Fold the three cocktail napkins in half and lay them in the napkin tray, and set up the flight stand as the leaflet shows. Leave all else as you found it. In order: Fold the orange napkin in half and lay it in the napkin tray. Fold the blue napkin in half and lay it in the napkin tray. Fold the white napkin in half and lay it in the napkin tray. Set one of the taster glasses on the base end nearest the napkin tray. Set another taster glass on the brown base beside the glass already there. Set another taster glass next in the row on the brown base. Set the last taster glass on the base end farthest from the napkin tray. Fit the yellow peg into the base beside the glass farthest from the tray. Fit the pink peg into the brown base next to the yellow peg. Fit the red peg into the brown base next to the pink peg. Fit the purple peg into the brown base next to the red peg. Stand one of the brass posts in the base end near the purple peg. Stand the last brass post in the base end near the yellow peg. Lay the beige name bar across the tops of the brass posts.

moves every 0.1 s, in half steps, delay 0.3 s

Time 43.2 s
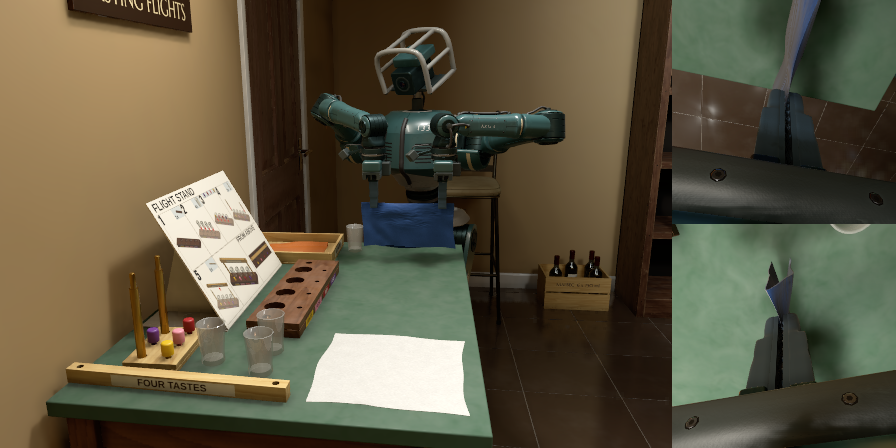C514 R523578633500600499518501598002e492516702 L568578624500600500518500598002e641529640

R500458500e511486505 L500458500
hold
hold
R500502500
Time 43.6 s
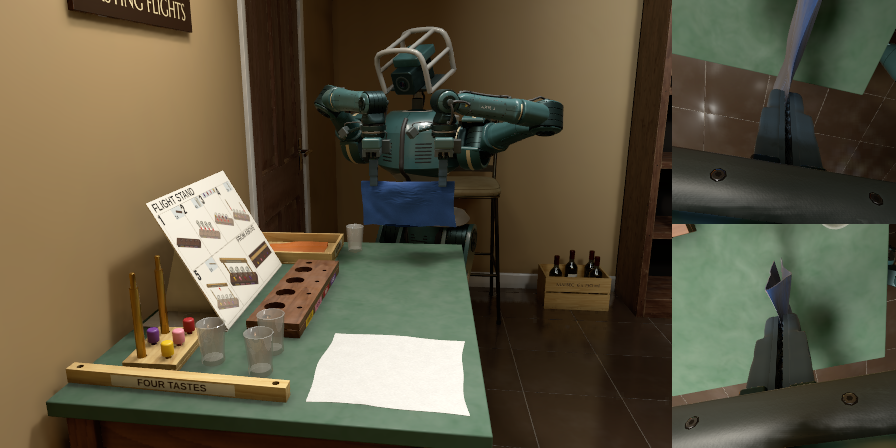C514 R523565633500600499518501598002e494512703 L568565624500600500518500598002e639524641

hold
L500500500
hold
hold
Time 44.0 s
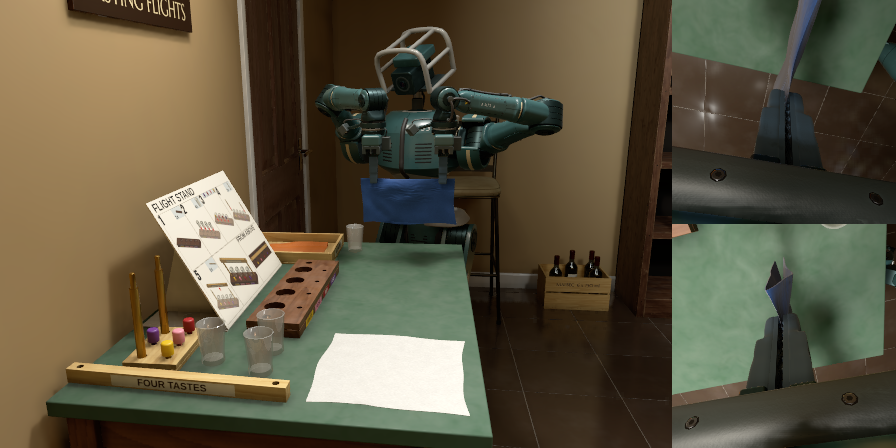C514 R523565633499600499518501598002e495511703 L568565624500600500518500598002e639524642

hold
hold
B500500498
B500500488
B500501471
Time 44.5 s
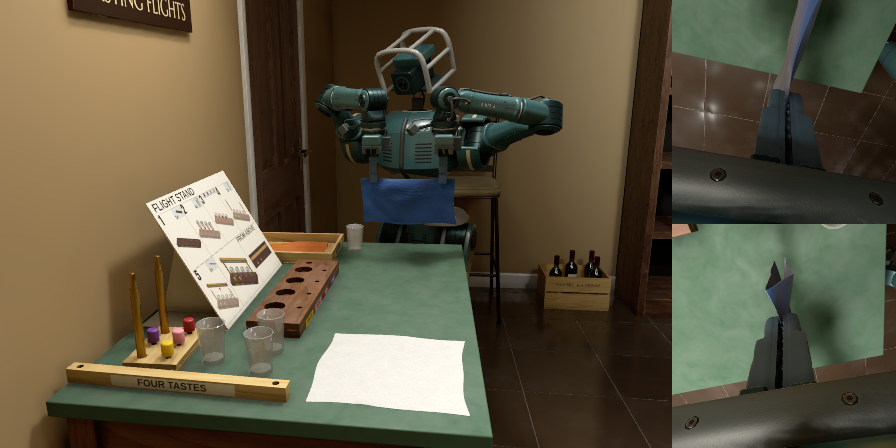C514 R523565633499600499518501598002e495511703 L568565624500600500518500598002e639524641

B500502453
B500502441
B500502439
B500502445
